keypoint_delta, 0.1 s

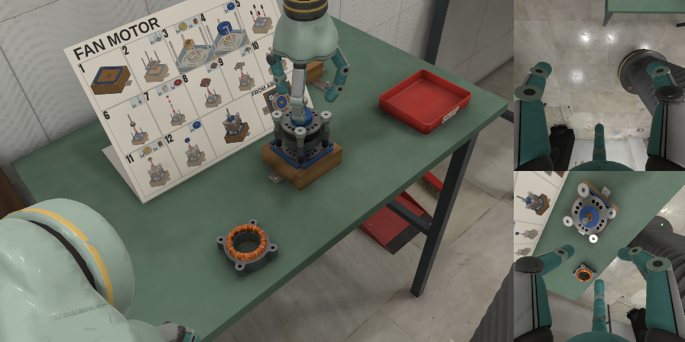R 42 471 600, 0 100 0, 70 0 -71, 70, tips 0 -50 147, 34 20 147, -34 20 147. L -127 445 124, 0 100 0, 35 0 94, 142, tips 0 82 147, 71 -41 147, -71 -41 147. Base. Camera 676, -5 72 69, 100 7 0

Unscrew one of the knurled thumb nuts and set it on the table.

R496513510510500483487501523t500512500i489494500m511494500 L500500500500500500500500500 B500500500
